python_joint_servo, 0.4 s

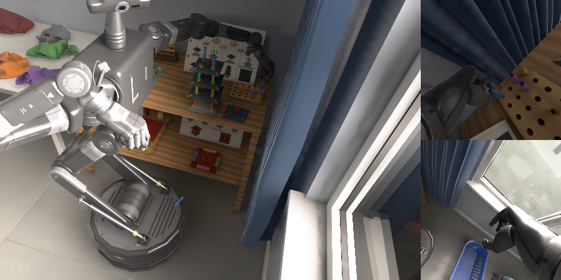R joints 77 120 -22 141 121 -81 29, 207 -335 1161, 1 -1 -100, 100 8 0, 23, tips 15 20 125, 15 73 125, 7 44 74, -10 40 66, -22 39 59. L joints 70 70 -80 49 121 -49 -52, 508 610 844, 0 0 -100, -96 27 0, 0, tips 15 -38 124, 16 -60 125, 6 -43 71, -10 -40 63, -21 -39 56. Torso joints 281. Base. Camera 500 -852 1757, -12 70 -70, 97 24 8
right.servo_j([1.342, 2.089, -0.393, 2.454, 2.109, -1.421, 0.513])
right.gripper.move(0.023)
right.move_thumb(0.015, 0.020, 0.125)
right.move_index(0.015, 0.073, 0.125)
right.move_middle(0.007, 0.044, 0.074)
right.move_ring(-0.010, 0.040, 0.066)
right.move_little(-0.022, 0.039, 0.059)
left.servo_j([1.219, 1.220, -1.395, 0.856, 2.104, -0.857, -0.900])
left.gripper.move(0.000)
left.move_thumb(0.015, -0.038, 0.124)
left.move_index(0.016, -0.060, 0.125)
left.move_middle(0.006, -0.043, 0.071)
left.move_ring(-0.010, -0.040, 0.063)
left.move_little(-0.021, -0.039, 0.056)
torso.move(0.281)
base.move(0.000, 0.000, 0.000)

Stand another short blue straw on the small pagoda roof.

right.move_index(0.015, 0.074, 0.125)
right.move_little(-0.021, 0.039, 0.059)
left.servo_j([1.326, 1.373, -1.371, 1.117, 1.973, -0.943, -0.735])
left.move_thumb(0.016, -0.045, 0.122)
left.move_index(0.017, -0.054, 0.124)
left.move_middle(0.006, -0.043, 0.067)
left.move_ring(-0.010, -0.040, 0.059)
left.move_little(-0.021, -0.040, 0.054)
